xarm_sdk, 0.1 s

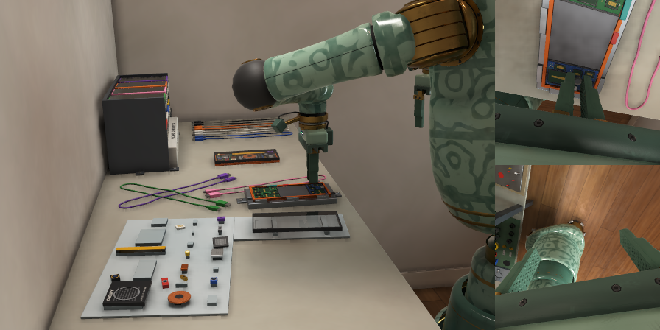R 379 -255 890, -1 0 -100, 0 -100 0, 110. L 444 131 810, 0 0 -100, 82 -57 0, 10. Base. Camera -504 1121 1285, 73 -61 -31, -65 -76 -3
right.set_servo_cartesian([379.3, -254.6, 889.8, 179.9, 0.7, 0.0])
right.set_gripper_position(850)
left.set_servo_cartesian([444.3, 130.6, 810.1, 180.0, 0.0, 55.4])
left.set_gripper_position(77)
base.move(0.0, 0.0, 0.0)

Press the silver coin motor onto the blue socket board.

right.set_servo_cartesian([379.2, -254.6, 889.9, 179.9, 0.7, 0.0])
left.set_servo_cartesian([444.0, 131.2, 803.6, 180.0, 0.0, 55.3])
left.set_gripper_position(0)
